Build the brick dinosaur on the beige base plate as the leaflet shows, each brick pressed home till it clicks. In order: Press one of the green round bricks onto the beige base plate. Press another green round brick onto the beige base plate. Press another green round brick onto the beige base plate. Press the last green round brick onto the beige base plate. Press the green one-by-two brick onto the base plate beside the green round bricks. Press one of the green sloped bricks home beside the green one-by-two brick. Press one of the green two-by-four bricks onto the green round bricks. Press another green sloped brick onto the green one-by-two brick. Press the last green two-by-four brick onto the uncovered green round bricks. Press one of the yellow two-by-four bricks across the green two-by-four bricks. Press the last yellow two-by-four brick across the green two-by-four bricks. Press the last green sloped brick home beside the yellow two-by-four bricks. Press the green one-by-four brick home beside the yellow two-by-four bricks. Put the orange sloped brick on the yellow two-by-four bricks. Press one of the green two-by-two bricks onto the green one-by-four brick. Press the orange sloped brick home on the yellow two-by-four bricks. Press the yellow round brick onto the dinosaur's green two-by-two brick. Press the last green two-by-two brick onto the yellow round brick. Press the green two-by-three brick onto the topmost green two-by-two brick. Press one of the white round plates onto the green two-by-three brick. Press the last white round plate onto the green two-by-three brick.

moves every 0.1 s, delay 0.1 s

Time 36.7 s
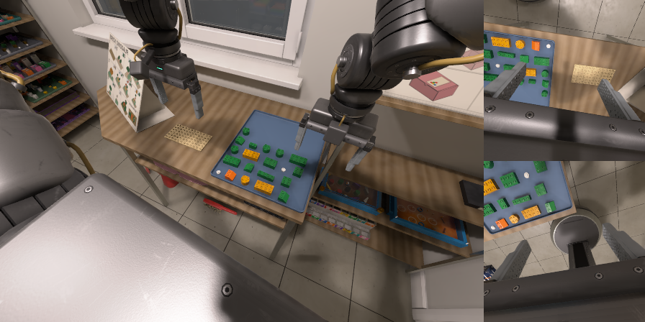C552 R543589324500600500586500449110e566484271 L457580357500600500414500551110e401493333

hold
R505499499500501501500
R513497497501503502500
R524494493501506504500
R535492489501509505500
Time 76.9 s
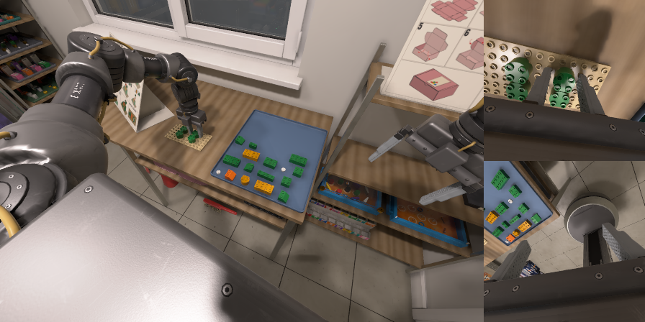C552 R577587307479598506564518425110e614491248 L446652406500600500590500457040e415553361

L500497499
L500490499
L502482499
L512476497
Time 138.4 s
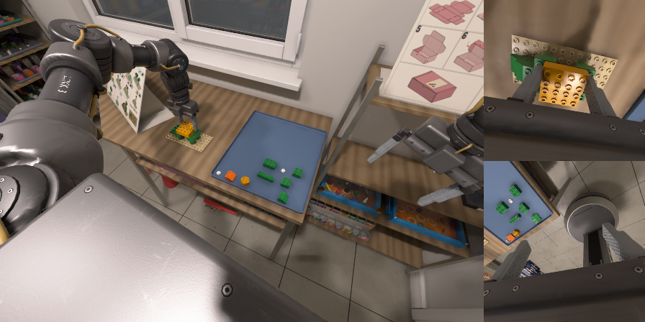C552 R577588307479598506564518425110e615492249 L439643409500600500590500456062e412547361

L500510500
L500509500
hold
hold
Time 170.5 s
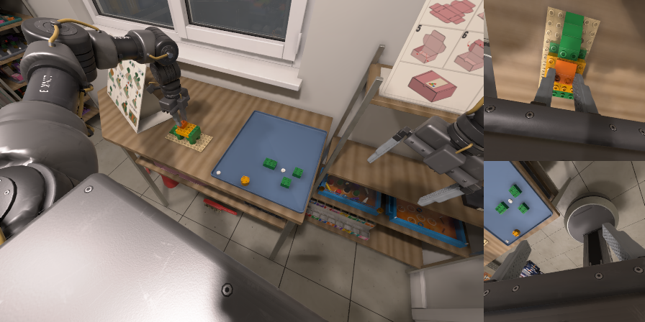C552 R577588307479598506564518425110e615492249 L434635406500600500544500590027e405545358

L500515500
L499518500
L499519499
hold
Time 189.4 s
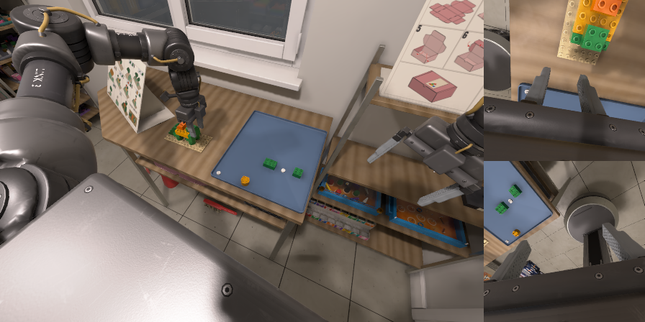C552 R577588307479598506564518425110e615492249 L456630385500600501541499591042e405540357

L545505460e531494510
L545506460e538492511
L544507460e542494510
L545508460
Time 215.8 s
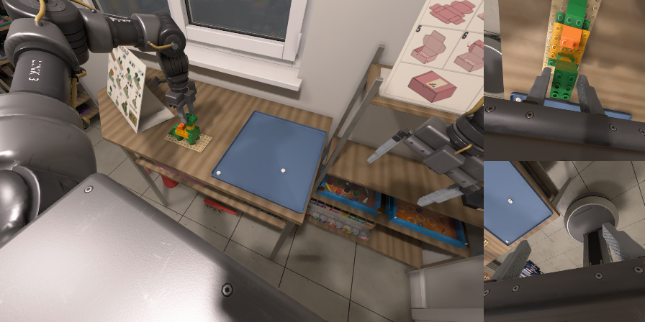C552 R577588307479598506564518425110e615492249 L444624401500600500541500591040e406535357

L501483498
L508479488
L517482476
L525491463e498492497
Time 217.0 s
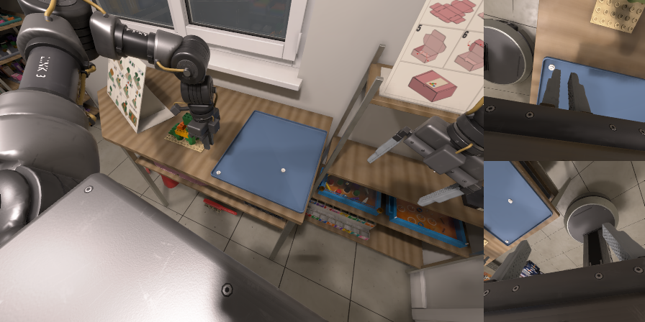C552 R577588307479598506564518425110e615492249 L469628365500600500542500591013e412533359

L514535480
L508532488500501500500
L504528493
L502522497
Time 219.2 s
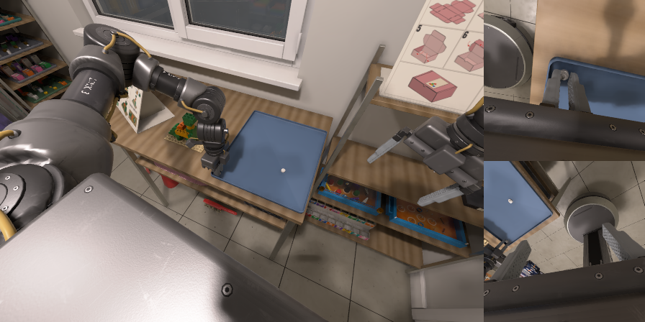C552 R577588307479598506564518425110e615492249 L474653357500600500543500590009e424550364

hold
L500499500
L500490499
L500479500
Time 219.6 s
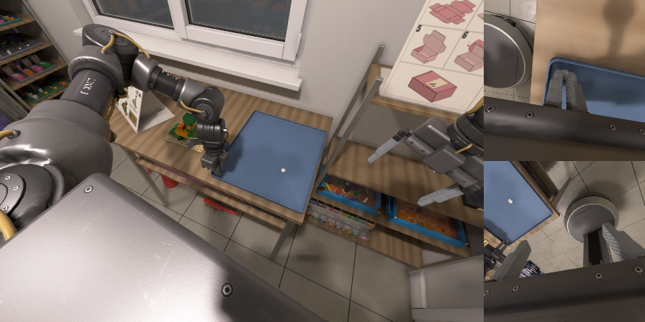C552 R577588307479598506564518425110e615492249 L474653357501600500543500590008e423550364

L498465502
L496455505e490469495
L491449512e484464492
L486447519
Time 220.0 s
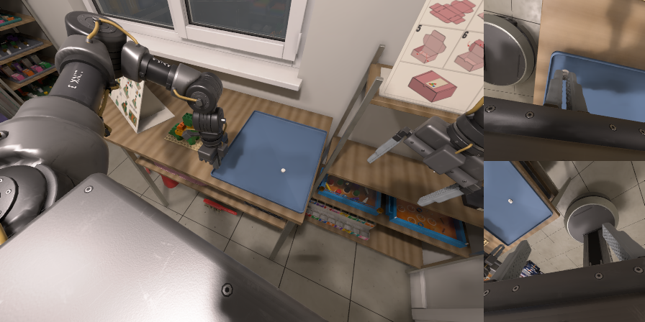C552 R577588307479598506564518425110e615492249 L473641358501600500543499590008e420543363

L480451527
L476456534500499501500
L473463539
L471468542
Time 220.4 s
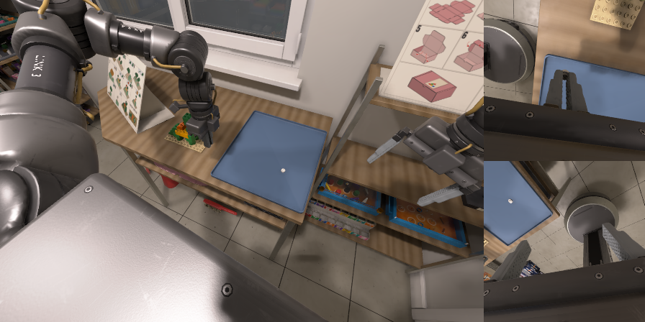C552 R577588307479598506564518425110e615492249 L466622368501600500543500590008e410532358

L469474544e486488491
L468479545e492484492
L470486543500499500500e498486495
L472492539
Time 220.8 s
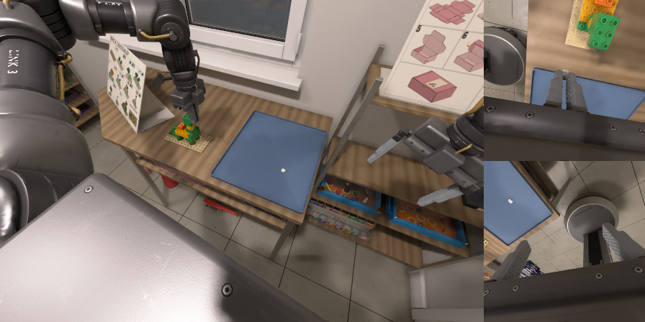C552 R577588307479598506564518425110e615492249 L454611385500600499543500590008e404527354

L479503530
L486511521
L492516511501499501500
L497514504
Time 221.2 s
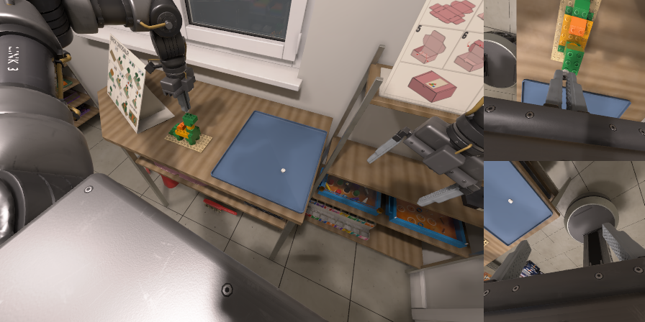C552 R577588307479598506564518425110e615492249 L446611397501600499542501591008e405526354

L500509500
hold
hold
hold
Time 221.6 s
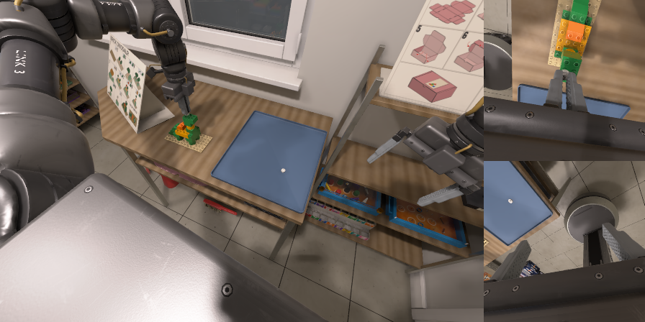C552 R577588307479598506564518425110e615492249 L445615398500600500541500591008e405528355

L501504500
L501508499
L501509499
L500507499
L500505500
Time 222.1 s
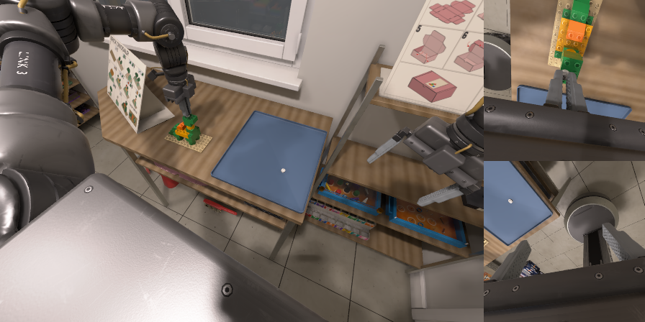C552 R577588307479598506564518425110e615492249 L445617398500600500541500591008e406529356

L500504500
L500504500
L500505500
L500506500
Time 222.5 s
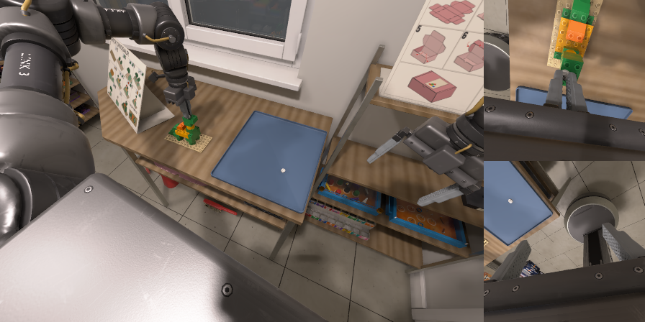C552 R577588307479598506564518425110e615492249 L445619398500600500541500591008e406530356

L500506500
hold
hold
hold
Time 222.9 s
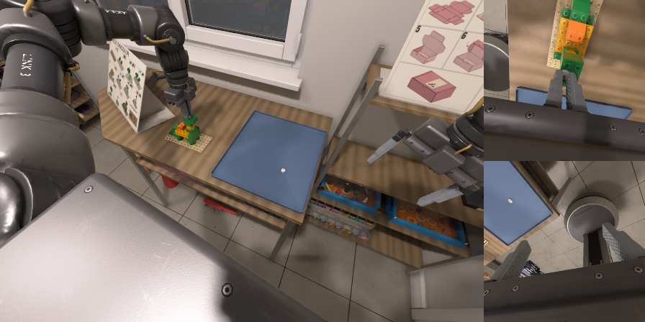C552 R577588307479598507564519425110e615492249 L445619398500600500541500591008e406531356

L500503500
L500500500500500500510
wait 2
L500499499
L500497499
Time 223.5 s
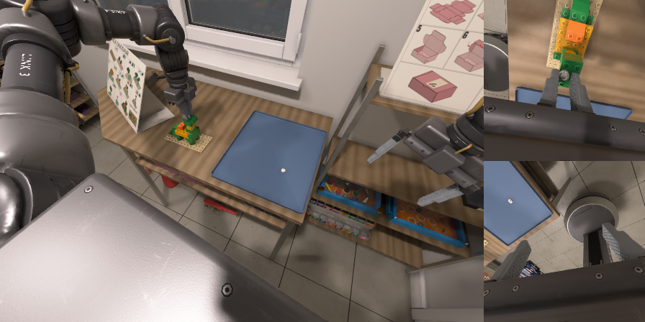C552 R577588307479598506564518425110e615492249 L445619398500600500541500591018e406530356

L500489499
L503482499
L517480493
L534484486e517486503
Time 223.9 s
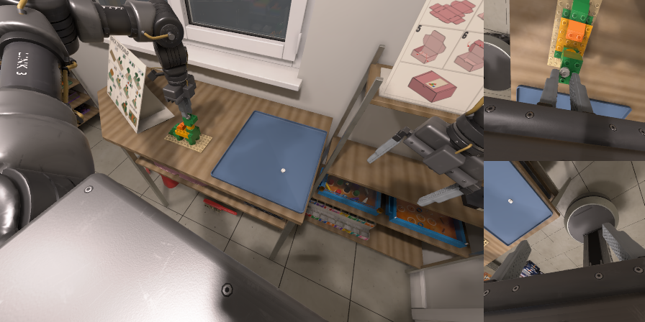C552 R577588307479598506564518425110e615492249 L445616398500600500541500591018e405529355

L548491480
L555497477
L557503476499501500500
L557506477
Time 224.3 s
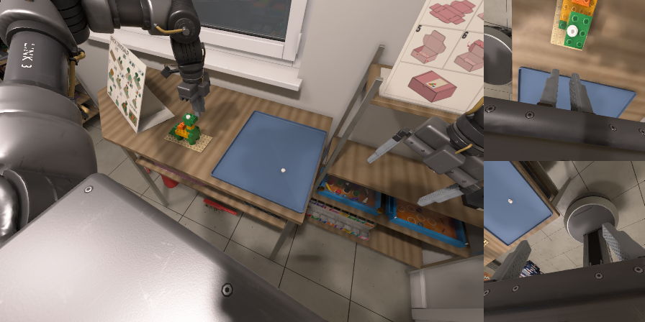C552 R577588307479598506564518425110e615492249 L462612391500600501541500591018e414525358

L556508477e543499509
L558509476e546500508
L557510476e547502506
L557512476e549506505
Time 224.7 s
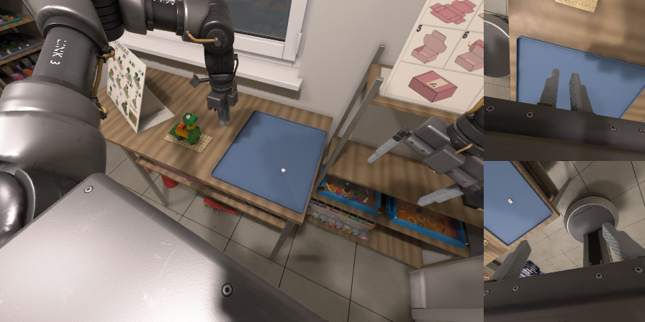C552 R577588307479598506564518425110e615492249 L484614382500600500542500591018e431524361

L555514477e549509503
L555516477500501499500e551512501
L555519477e552513498
L554522477
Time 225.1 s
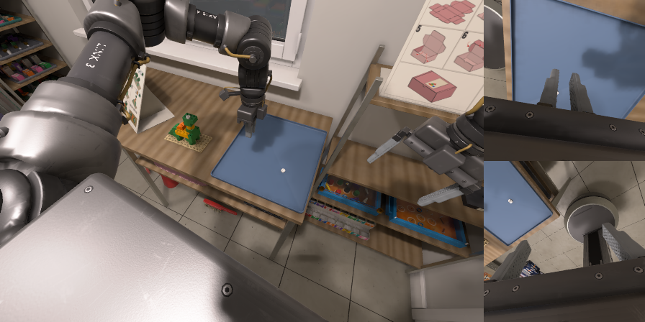C552 R577588307479598506564518425110e615492249 L506620373500600500542500591018e450528363

L552525478
L548529480
L540532483
L531534487500501500500
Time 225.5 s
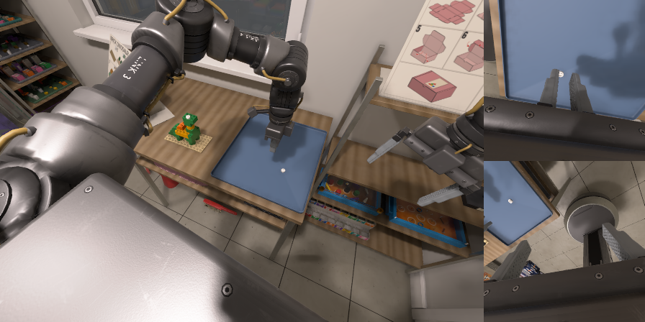C552 R577588307479598506564518425110e615492249 L526630364500600500543500590018e471535360

L521533491
L511530495
L504524498
L501517500e504508499
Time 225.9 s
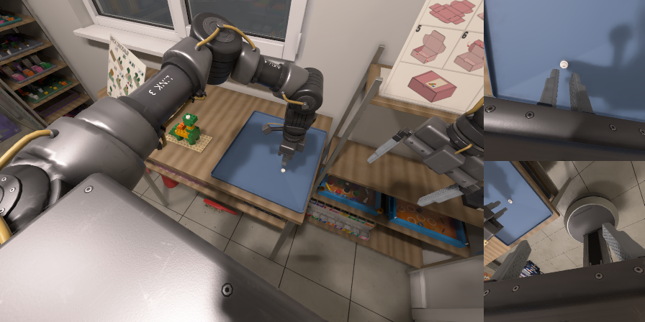C552 R577588307479598506564518425110e615492249 L536642360499600499543501590018e482545357

L500509501
hold
hold
hold
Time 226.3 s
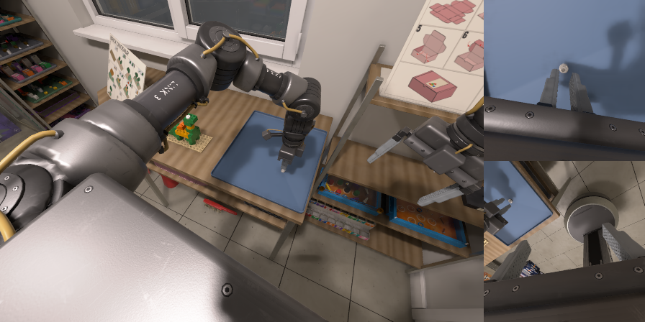C552 R577588307479598506564518425110e615492249 L536647361500600500543500590018e483547357

hold
L500508499
L500515499
L500517499
L500512500
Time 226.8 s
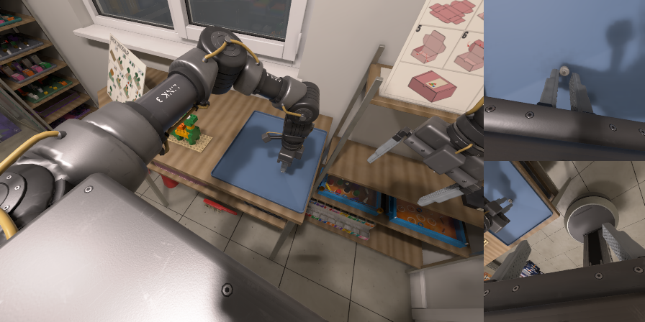C552 R577588307479598506564518425110e615492249 L536651360500600500543500590018e483550357

L500507500
hold
hold
L500500500500500500482
hold
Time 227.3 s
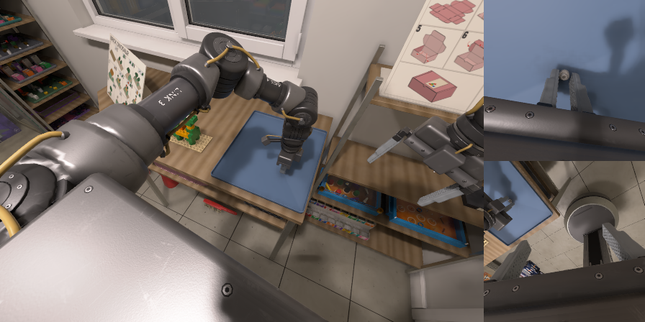C552 R577588307479598506564518425110e615492249 L536653360500600500543500590018e484552356

hold
hold
hold
hold
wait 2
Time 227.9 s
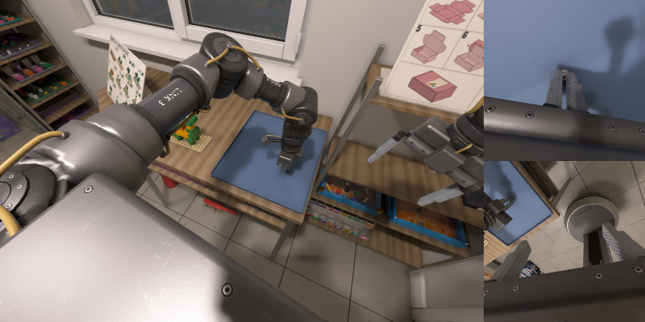C552 R577588307479598506564518425110e615492249 L536653360500600500543500590008e484552356

L500498500
L500491500
L499480500
L496468502
L492459504500501500500
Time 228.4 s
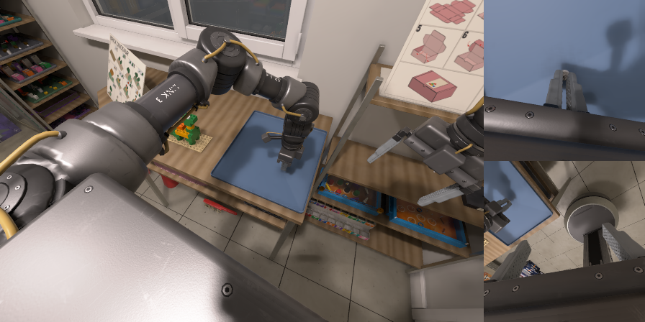C552 R577588307479598506564518425110e615492249 L536648360500600500543500590008e483550357

L483457508500505500500
L475458511500511500500e472466507
L466464515500516500500e466466507
L462468517500519500500
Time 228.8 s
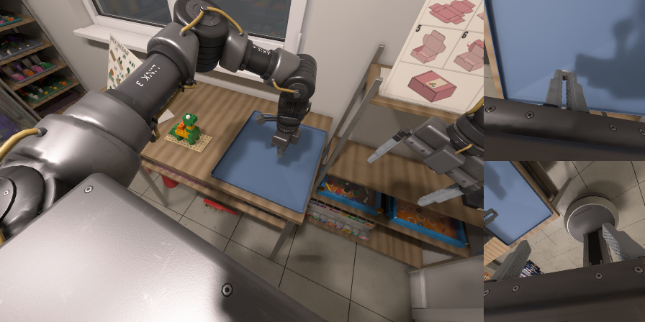C552 R577588307479598506564519425110e615492249 L529632364500600500552500585008e475538359

L459473519500520500500
L458476520499520501500
L456479520500520501500
L455481520500520501500
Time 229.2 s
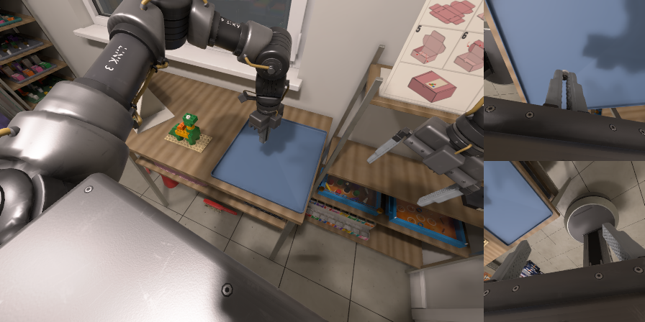C552 R577588307479598506564518425110e615492249 L513622371500600500573500568008e459528361

L454483521500520500500
L455485521500520500500e461485497
L454487522500521500500e461488496
L454488522500521500500e461497497
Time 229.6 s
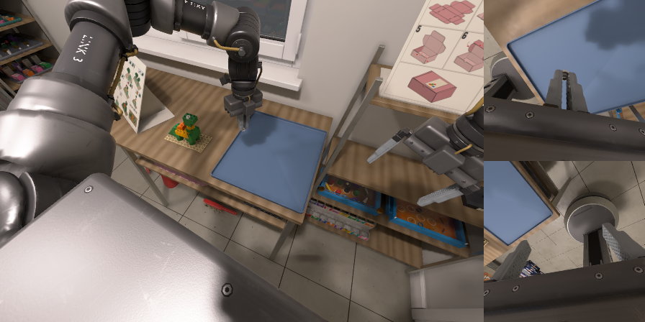C552 R577588307479598506564518425110e615492249 L495615379500600500589500546008e443522361

L453489522500520500500e461502497
L453490522500520500500
L452491522500521501500
L453492521500521501500
